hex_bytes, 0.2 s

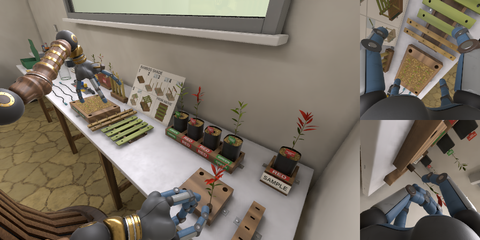R 67 465 288, 87 21 46, 19 -98 10, 0, tips 0 34 115, 19 0 179, -1 -7 140, -20 0 179. L -437 373 895, 24 95 22, 49 8 -87, 195, tips 0 110 179, 110 0 179, 0 -110 179, -110 0 179. Base. Camera 561, 1 53 85, 100 -2 0

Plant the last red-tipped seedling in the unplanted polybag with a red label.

8008348EC800800800FFF8007FD7EE80080080080C807809800800800805801804800800800000800800800800800800800800800800800800800800800
